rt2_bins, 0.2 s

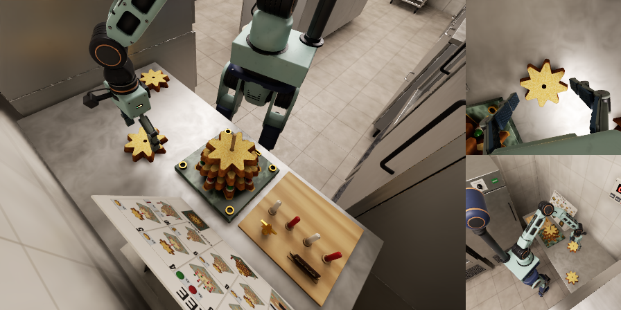R 480 -219 60, 0 0 -100, -33 -94 0, 120. Base. Camera 781 153 608, -55 -14 -82, -40 91 11

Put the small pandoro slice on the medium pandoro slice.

0 128 128 125 128 128 128 34 128 128 128
